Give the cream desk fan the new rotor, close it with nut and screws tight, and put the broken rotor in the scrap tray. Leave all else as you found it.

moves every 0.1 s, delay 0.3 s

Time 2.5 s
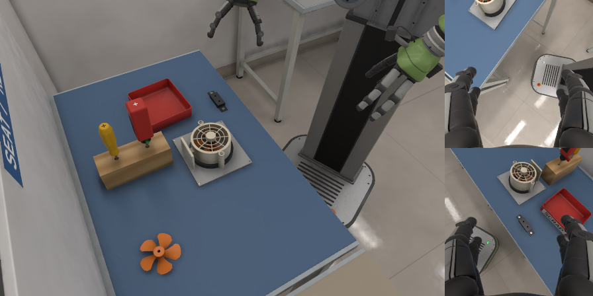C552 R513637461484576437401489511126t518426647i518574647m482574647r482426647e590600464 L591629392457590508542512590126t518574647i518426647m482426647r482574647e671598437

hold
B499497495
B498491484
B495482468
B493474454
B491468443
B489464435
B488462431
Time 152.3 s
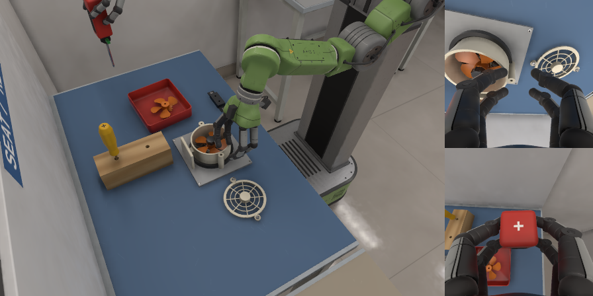C552 R420614454441571462445500584035t518474645i518525646m482525646r482474646e520604506 L509666380474593474568499427035t519526646i518475646m482475646r482525646e592623430

Ri502458478m502458478r502541480 L502501490515457519500
Ri502458478m502458478r502541480 L502501489515458519500
Ri502458478m502458478r502541480 L502500488516458519500
Ri502458478m502458478r502541480 L502500487518459519500
Ri502458478m502458478r502541480 L503501486519460520500
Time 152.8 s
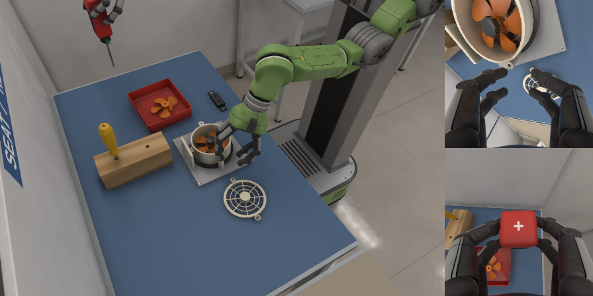C552 R420614454441571462445500584035t518474645i518525646m482525646r482474646e520604506 L509667375465590473594535495035t519526646i518475646m482474646r482525646e597624431

Ri502458478m502458478r502541480 L505501484519460520500
Ri502458478m502458478r502541480 L507502483520460520500
Ri502458478m502458478r502541480 L507503483521461520500
Ri502458478m502458478r502541480 L508504482522462520500
Ri502458478m502458478r502541480 L510506481523462520500
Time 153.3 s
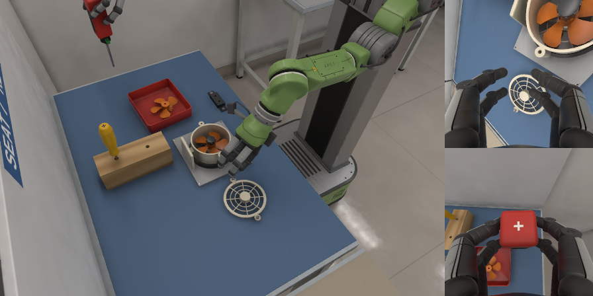C552 R420614454441571462445500584035t518474645i518525646m482525646r482474646e520604506 L510667367455584471549550571035t519526646i518474646m482474646r482525646e600624431

Ri502458478m502458478r502541480 L511508481523465518500
Ri502458478m502458478r502541480 L511509482521469517500
Ri502458478m502458478r502541480 L509506487514479512500
Ri502458478m502458478r502541480 L505502495505491505500
Rt500529487i502458479m502458479r502541480
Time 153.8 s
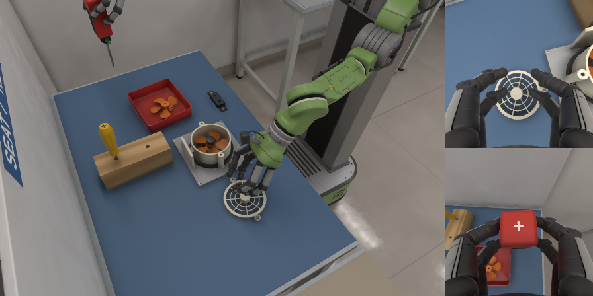C552 R420614454441571462445500584035t518474645i518525646m482525646r482474646e520604506 L515671356445578471466511593035t519526646i518474646m482474646r482525646e603624431

Ri502458478m502458478r502541480
Ri502458478m502458478r502541480
Ri502458478m502458478r502541480
Ri502458479m502458479r502541480 L501500501500501500500
Ri502458478m502458478r502541480 L501500501500505499500
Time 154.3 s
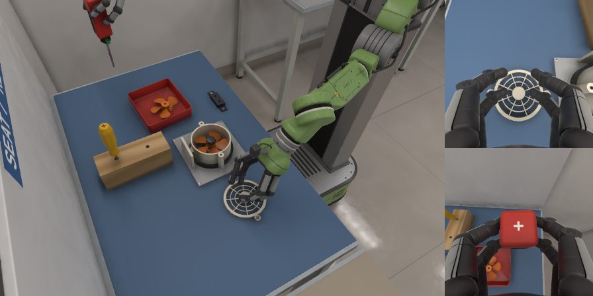C552 R420614454441571462445499584035t518474645i518525646m482525646r482474646e520604506 L516672353443576469453500588035t519526646i518475646m482474646r482525646e603624430

Ri502458478m502458478r502541480 L501500501500509498500
Ri502458478m502458478r502541480 L501500500501513498500
Ri502458478m502458478r502541480 L501501500501516499500
Ri502458478m502458478r502541480 L501502501501517499500
Ri502458478m502458478r502541480 L501502501501517499500
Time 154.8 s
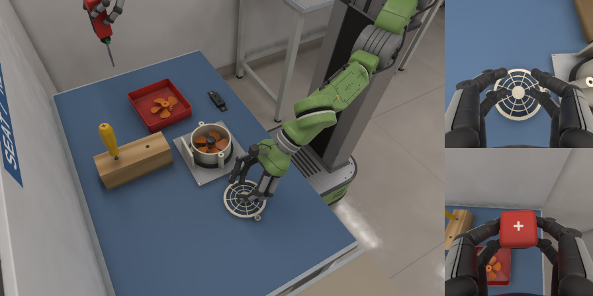C552 R420614454441571462445499584035t518474645i518525646m482525646r482474646e520604506 L516673354442577474459501591035t519526646i518475646m482474646r482525646e603624429

Ri502458478m502458478r502541480 L501501501500516499500
Ri502458478m502458478r502541480 L501501501500516500500
Ri502458478m502458478r502541480 L501502501501517500500
Ri502458478m502458478r502541480 L500502501501517501500
Ri502458478m502458478r502541480 L500502501500516502500
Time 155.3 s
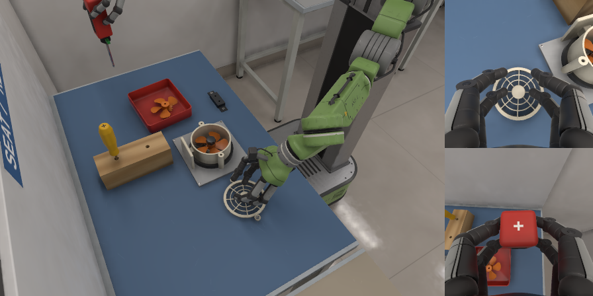C552 R420614453441571462445499584035t518474645i518525646m482525646r482474646e520604506 L516674355439579495492501600035t519526646i518474646m482474646r482525646e599623422

Ri502458478m502458478r502541480 L501502500500516502500t500499500i500501500m500501500r500499500
Ri501458478m502458478r502541480 L501504501501514501500t500500501i500500501r500500501
Ri501458478m501458478r502541480 L501507501501510501500t500500501i500500501r500500501
Ri501458478m501458478r502541480 L501511501500505501500t500501500i500499500r500501500
Ri501458478m501458478r502541480 L501512501t500500499i500500499r500500499
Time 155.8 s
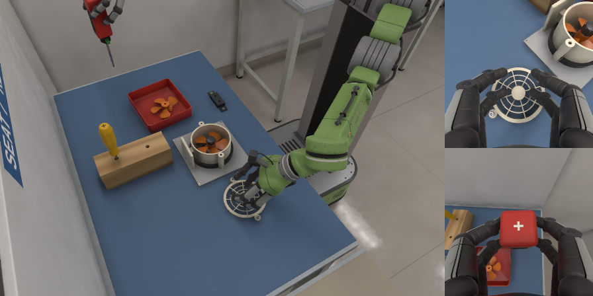C552 R420614453441571462445499584035t518474645i518525646m482525646r482474646e520604506 L516676355438577513520500598035t519525646i518475646m482474646r482525646e595621413

Ri501458478m501458478r502541480 L501507501
Ri501458478m501458478r502541480 L501502501500500500500
Ri501458478m501458478r502541480 Lm500498501
Ri501458478m501458478r502541480 Lr500501501
Ri501458478m501458478r502541480 Lt500498501i500502501m500501501r500498501
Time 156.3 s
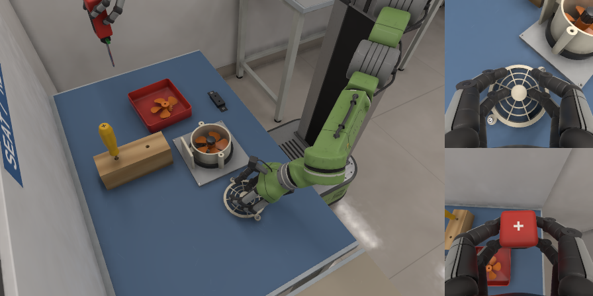C552 R420614454441571462445499584035t518474645i518525646m482525646r482474646e520604506 L516681355438577519530500596035t519526646i518475646m482476646r482525646e593621409

Ri501458478m501458478r502541480 Lt500496501i500504501m500503501r500496501
Ri501458478m501458478r502541480 Lt500496500i500504500m500504500r500495500
Ri501458478m501458478r502541480 Lt500494500i500506500m500504501r500495500
Ri501458478m501458478r502541480 Lt500497499i500504499m500503500r500496499
Ri501458478m501458478r502541480 Lt500494498i500508497m500507498r500492497
Ri501458478m501458478r501541480 Lt500495498i500508497m500509497r500490497
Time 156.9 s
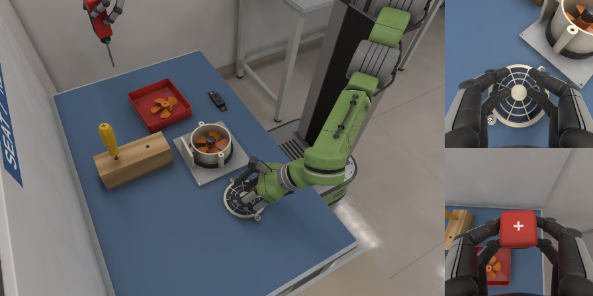C552 R420614454441571462445499584035t518474645i518525646m482525646r482474646e520604506 L516681355439577519530500595028t519522647i518478647m482480646r482521647e593621409

Ri501458478m501458478r501541480 Lm500509497r500490497
Ri501458478m501458478r501541480 Lt500498499r500491497
Ri501458478m501458478r501541480
Ri501458478m501458478r501541480
Ri501458478m501458478r501541480
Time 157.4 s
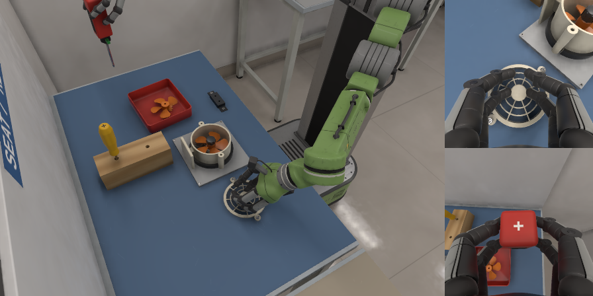C552 R420614454441571462445499584035t518474645i518525646m482525646r482474646e520604506 L516681356439577519530500596012t519515645i518487644m482481646r482519646e593621409

Ri501458478m501458478r501541480
Ri501458478m501458478r501541480
Ri501458478m501458478r501541480
Ri501458478m501458478r501541480
Ri501458478m501458478r501541480 L501498501
Ri501458478m501458478r501541480 L501494501
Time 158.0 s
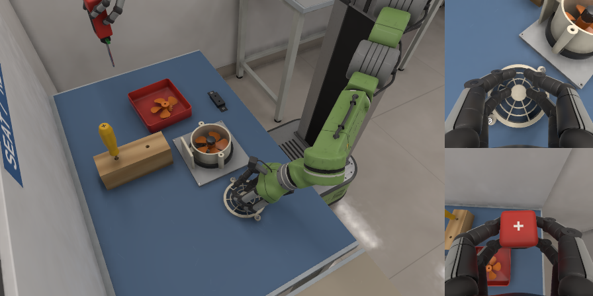C552 R420614454441571462445499584035t518474645i518525646m482525646r482474646e520604506 L516681356439577519530500596010t519514644i518488644m482481646r482519646e593621409

Ri501458478m501458478r501541480 L500490501
Ri501458478m501458478r501541480 L500488501
Ri501458478m501458478r501541480 L501488501
Ri501458478m501458478r501541480 L501492500
Ri501458478m501458478r501541480
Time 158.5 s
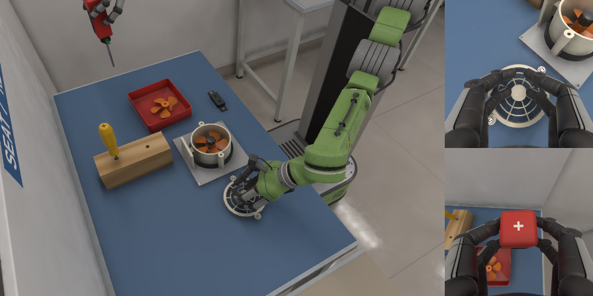C552 R420614453441571462445499584035t518474645i518525646m482525646r482474646e520604506 L516678356439577519530500596010t519514644i518488644m482481646r482519646e594621410

Ri501458478m501458478r501541480
Ri501458478m501458478r501541480 L501499501
Ri501458478m501458478r501541480 L501496502
Ri501458478m501458478r501541480 L500487503
Ri501458478m501458478r501541480 L498476505
Ri501458478m501458478r501541480 L494468513
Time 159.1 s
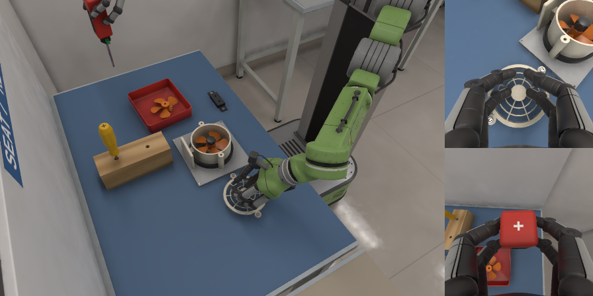C552 R420614453441571462445499584035t518474645i518525646m482525646r482474646e520604506 L516676356439577519530500596010t519514644i518488644m482481646r482519646e594620410

Ri501458478m501458478r501541480 L488465522500501500500
Ri501458478m501458478r501541480 L482475533
Ri501458478m501458478r501541480 L478487540
Ri501458478m501458478r501541480 L476495543500501500500
Ri501458478m501458478r501541480 L476498543
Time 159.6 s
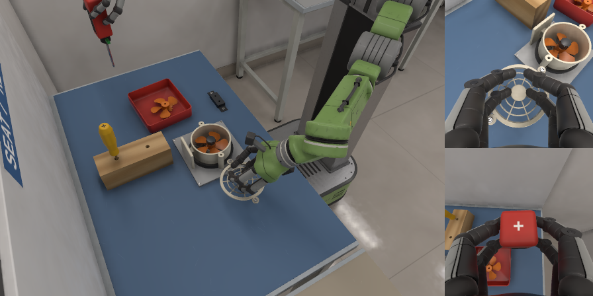C552 R420614453441571462445499584035t518474645i518525646m482525646r482474646e520604506 L512663361439577519530500595010t519514644i518488644m482481646r482519646e594618413

Ri501458478m501458478r501541480 L476499543
Ri501458478m501458478r501541480 L477499541
Ri501458478m501458478r501541480 L482499533
Ri501458478m501458478r501541480 L488499523
Ri501458478m501458478r501541480 L495499512
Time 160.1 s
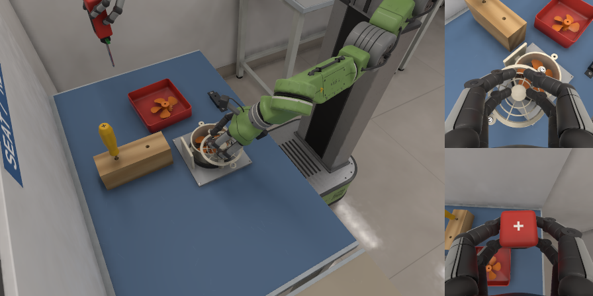C552 R420614454441571462445499584035t518474645i518525646m482525646r482474646e520604506 L499660384439577519531500595010t519514644i518488644m482481646r482519646e594619423

Ri501458478m501458478r501541480
Ri501458478m501458478r501541480
Ri501458478m501458478r501541480 L501499500
Rt500529488i501458478m501458478r501541480
Ri501458478m501458478r501541480 L501499501499500500500
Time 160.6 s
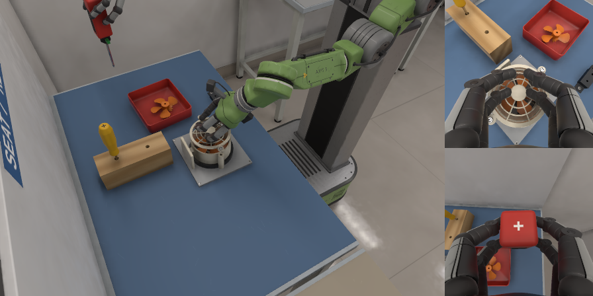C552 R420614454441571462445500584035t518474645i518525646m482525646r482474646e520604506 L493660394439577519531500595010t519514644i518488644m482481646r482519646e594619427

Ri501458478m501458478r501541480
Ri501458478m501458478r501541480 L502502501
Ri501458478m501458478r501541480 L502505500
Ri501458478m501458478r501541480 L502507500
Ri501458478m501458478r501541480 L501506500
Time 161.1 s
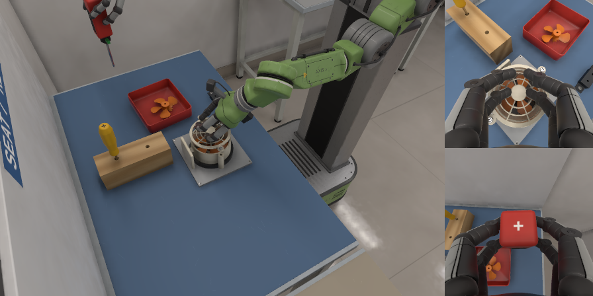C552 R420614454441571462445500584035t518474645i518525646m482525646r482474646e520604506 L493660394439577519531501595010t519514644i518488644m482481646r482519646e594619427

Ri501458478m501458478r501541480 L501505501
Ri501458478m501458478r501541480 L501504501
Ri501458478m501458478r501541480
Ri501458478m501458478r501541480 L501501500
Ri501458478m501458478r501541480 L501501500
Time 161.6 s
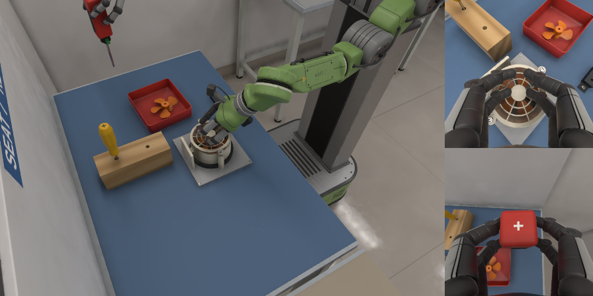C552 R420614454441571462445499584035t518474645i518525646m482525646r482474646e520604506 L493664394439577519531501595010t519514644i518488644m482481646r482519646e594620427

Ri501458478m501458478r501541480 L501502500
Ri501458478m501458478r501541480 L501502501
Ri501458478m501458478r501541480 L502501501
Ri501458478m501458478r501541480 L502501501
Ri501458478m501458478r501541480 L501501500
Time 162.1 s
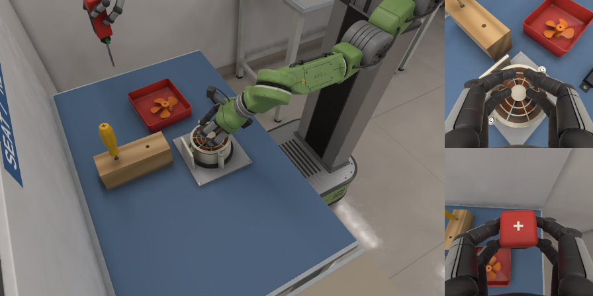C552 R420614454441571462445499584035t518474645i518525646m482525646r482474646e520604506 L493665394439577519531501595010t519514644i518488644m482481646r482519646e594620427

Ri501458478m501458478r501541480 L501501500
Ri501458478m501458478r501541480
Ri501458478m501458478r501541480
Ri501458478m501458478r501541480
Ri501458478m501458478r501541480
Ri501458478m501458478r501541480
Ri501458478m501458478r501541480
Ri501458478m501458478r501541480 Lt500502501i500498501m500506498r500493498
Ri501458478m501458478r501542480 Lt500507502i500492502m500499499r500500499
Ri501458478m501458478r501542480 Lt500512502i500486502m500493500r500507500
Ri501458478m501458478r501541480 Lt500511501i500487502m500492500r500508500
Ri501458478m501458478r501542480 Li500491501m500491501r500509501
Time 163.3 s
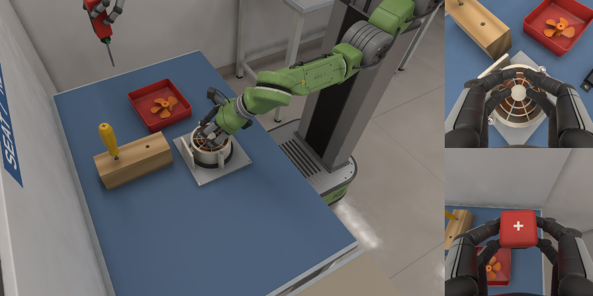C552 R420614454441571462445500584035t518474645i518525646m482525646r482474646e520604506 L493666394439577519531501595010t519514644i518488644m482481646r482519646e594621427

Ri501458478m501458478r501542480 Lm500492501r500508501
Ri501458478m501458478r501542480 L501501501m500492501r500508501
Ri501458478m501458478r501542480 Lm500492501
Ri501458478m501458478r501542480 Lm500492502r500508502
Ri501458478m501458478r501542480 Lm500492502r500508502
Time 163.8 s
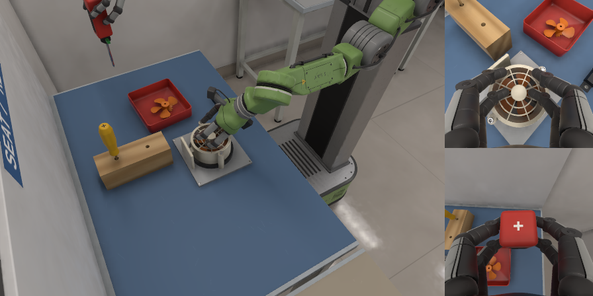C552 R420614454441571462445499584035t518474645i518525646m482525646r482474646e520604506 L493666394439577519531501595038t519527646i518473646m482476646r482525645e594621427

Ri501458478m501458478r501542480 Lm500491502r500509502
Ri501458478m501458478r501542480 Lm500491502r500509502
Ri501458478m501458478r501542480 Lt500501500i500499500m500490502r500510502
Ri501458478m501458478r501542480 L501495501500499501500m500489502r500511502
Ri501458478m501458478r501542480 L501485501500498502500t500502500i500498500m500495500r500511502
R506498494i501458478m501458478r501542480 L500479502499493506500t500503500i500497500m500501499
R513498485500501500500i501458478m501458478r501542480 L499479504498488509500t500503500i500497500m500503499r500498499
R521499474500502500500i501458478m501458478r501542480 L498481505498486511500t500504500i500496500m500501499r500497499
R526499466500502500500i501458478m501458478r501542480 L496483504498485513500
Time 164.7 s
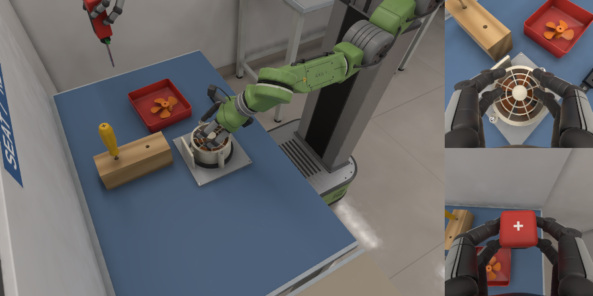C552 R420614453441571462445499584035t518474645i518525646m482525646r482474646e520604506 L493664394439577518530501595040t519528646i518472646m482465648r482533647e595620428

R528499460500502500500i501458478m501458478r501542480 L480487495498485513500t500504500i500495500m500497500r500502499
R529500458500502500500i501458478m501458477r501542479 L457488483498486513500t500502500i500498500m500499500r500500499
R528501457500503500500i501458478m501458477r501542479 L443489476499487513500t500505500i500495500m500495500r500504500
R528502458i501458478m501458478r501542480 L439489475499486514500t500502500i500498500m500498500r500501500
R529501459500502500500i501458478m501458478r501542480 L455489484498486515500t500506500i500494500m500494500r500506500
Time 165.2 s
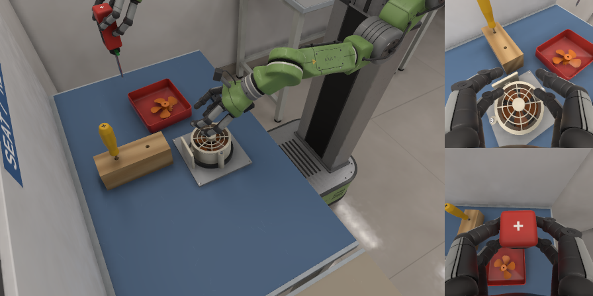C552 R431615439440571463448500585035t518474645i518525646m482525646r482474646e525605500 L488653394422562497503508600050t519533646i518467646m482467646r482534647e603622434

R531499459499502500500i501458478m501458477r501542479 L480488498498487515500t500501500i500498500m500499500r500502500
R532498460499502500500 L511488516499487515500t500506500i500493500m500494500r500507500
R532498460500502500500i501458478m501458477r501542479 L537488531499487515500t500501500i500499500m500499500r500501500
R530499461500502500500i501458478m501458477r501542479 L547488538498489515500t500506500i500494500m500493500r500506500
R528500462500502501500i501458478m501458477r501542479 L546487537498490515500
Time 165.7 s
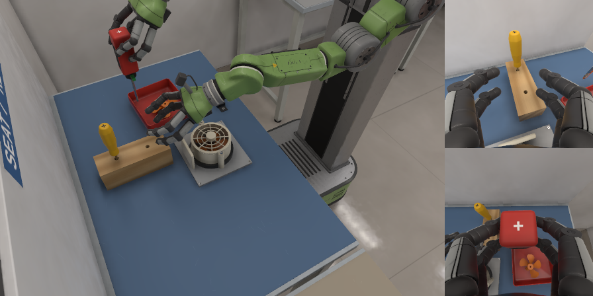C552 R444616417439571466451499587035t518474645i518525646m482525646r482474646e532603489 L463648384413543477479508597060t519538646i518462646m482462646r482538646e589623430

R522500468500502500500i501458478m501458477r501542479 L531491526499493511500
R516500477i501458478m501458478r501542479 L512496510
R508500488499500500500 Li500499500r500501500
R503500497
hold
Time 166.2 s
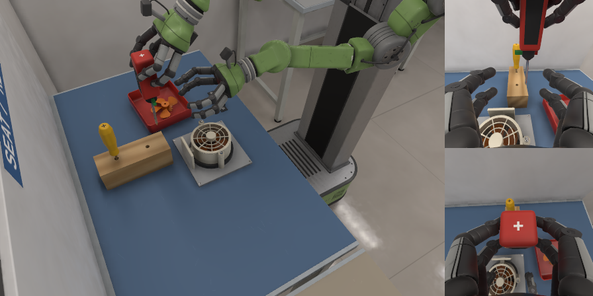C552 R460617395437571469455499590035t518474645i518525646m482525646r482474646e536598476 L482640400411520459458501591072t519544646i518456646m482456646r482544646e614630440

hold
R502497502
hold
hold
R499499502
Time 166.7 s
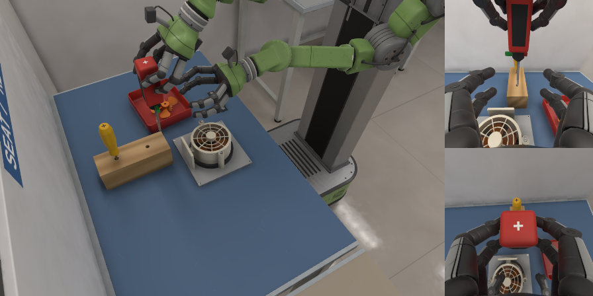C552 R463617390437571469456500590035t518474645i518525646m482525646r482474646e537597474 L483640400411518457457500590074t519545646i518455646m482455646r482545646e615630440

hold
hold
R502497502
R502497502500501500500
L498499500
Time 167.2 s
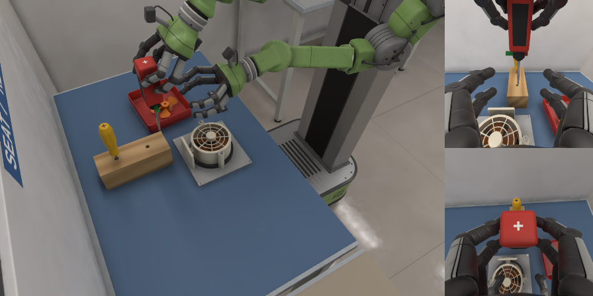C552 R462617390437571469456499590035t518474645i518525646m482525646r482474646e537597475 L483640400411518457457500590074t519545646i518455646m482455646r482545646e615630440

L489499496500499501500
L480498492500498501500
R500499501 L473498490500498500500
L471498489500498500500
L475498490
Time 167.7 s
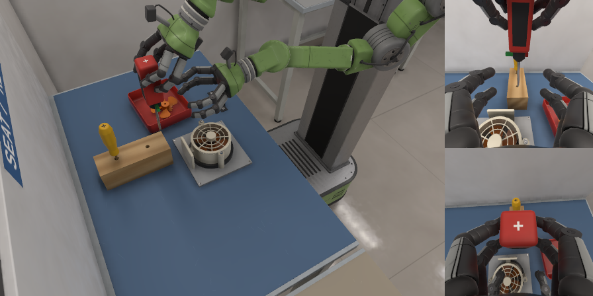C552 R463617391436571470457499590035t518474645i518525646m482525646r482474646e537597474 L482640400411517457457500590074t519545646i518455646m482455646r482545646e612630439

L481498493
L486498497
L490499500
L494499504
L497499508
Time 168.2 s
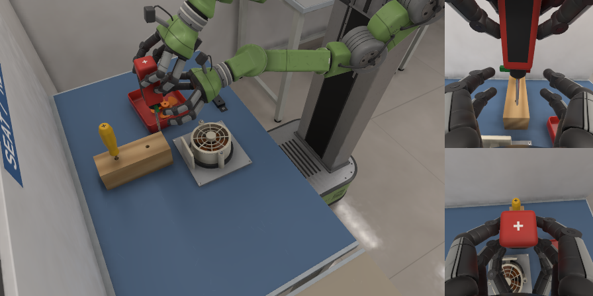C552 R462617390437571470457499590035t518474645i518525646m482525646r482474646e537597474 L467639393413517454454500589074t519545646i518455646m482455646r482545646e598630436

L497499509
L497498508
L499499506500500500500i500505500
L500499503i500507500
hold
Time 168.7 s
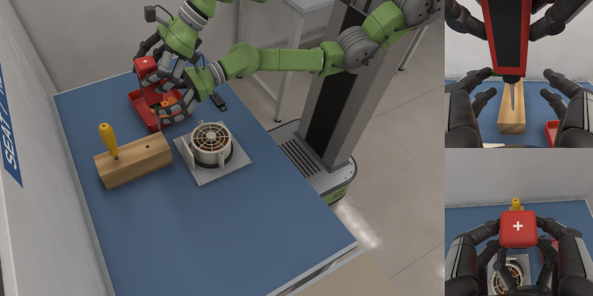C552 R462617391436571470457499590035t518474645i518525646m482525646r482474646e537597474 L463640395413517454454500589078t519545646i518451646m482455646r482545646e594630436

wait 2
Li500504500
hold
L500499502i500504501
L500498503
Li500504501
Li500505500
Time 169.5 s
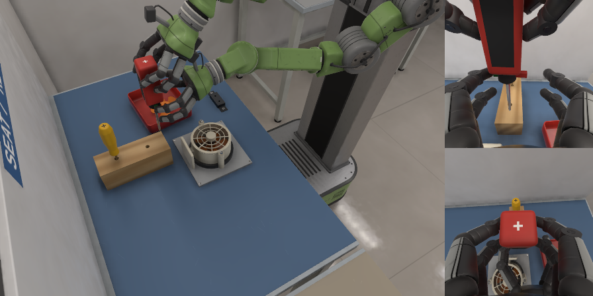C552 R462617391436571470457499590035t518474645i518525646m482525646r482474646e537597474 L462639396413517454454500589076t519545646i518454646m482455646r482545646e594630436

hold
Li500506500
hold
Li500506500
hold
hold
Li500507499
hold
hold
Li500507500
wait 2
L512499503
L525499504
L534500502501501497500
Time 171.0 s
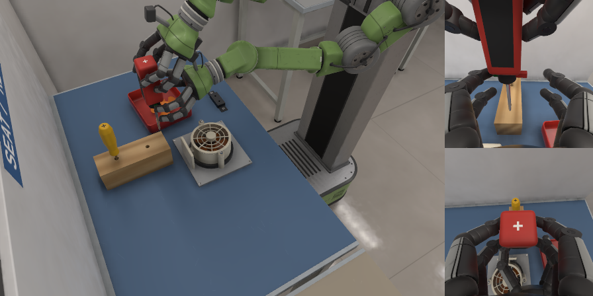C552 R462617391436571470457499590035t518474645i518525646m482525646r482474646e537597474 L462639396413517454454499589075t519545646i518454646m482455646r482545646e593630436

L536501498502502494500i500498500
L526502491503503490500i500495500
L514503484504504486500
L506504481505506484500
L505504481506507484500i500498500
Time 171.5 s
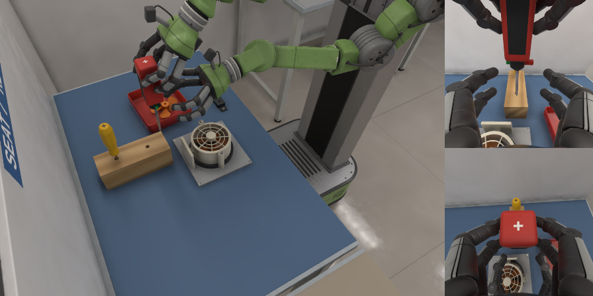C552 R463617390437571470457499590035t518474645i518525646m482525646r482474646e537597474 L475640397413522456455500589069t519545646i518460646m482455646r482545646e606630438

L505503482506507484500
L506503482505507484500
L507503482506507485500
R503498501 L509503481506508485500t500499500i500501500m500502500r500499500
R512499497 L516505479505511487500t500495500i500507500m500507500r500493500
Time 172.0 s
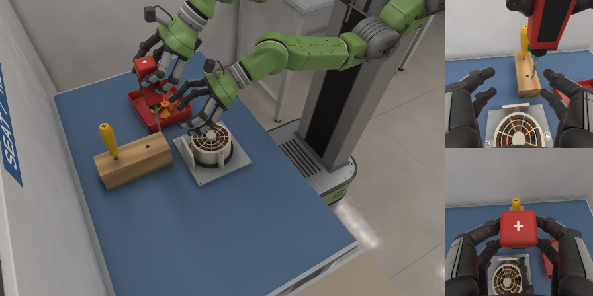C552 R462617390437571470457499590035t518474645i518525646m482525646r482474646e537597474 L480643387419549469466503594074t519545646i518455646m482455646r482545646e602622435

R523500493 L523507477504514490500t500497500i500502500m500503500r500498500
R536501488 L530509477503516495500t500499500i500501500r500499500
R545501484 L536510479502517499500t500495500i500506500m500507500r500494500
R549501482 L540510480502517503500t500498500i500502500m500502500r500498500
R549502483 L540510481501517505500t500493500i500507500m500505500r500495500
